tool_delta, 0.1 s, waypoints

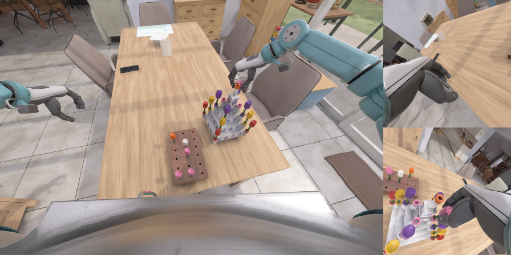R 202 366 450, -1 100 -4, -92 1 40, 20, tips 16 28 125, 20 64 125, 4 63 125. L -414 354 292, 0 100 0, -7 0 -100, 41, tips 15 -19 124, 21 -75 126, 4 -75 125. Base. Head -2 57. Camera 672, 0 84 54, 100 0 0

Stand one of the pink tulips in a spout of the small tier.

R500500499500500500485t500512498i500494498m501495499 L500499499500500500499t500500500i500499500m500499500 E497500
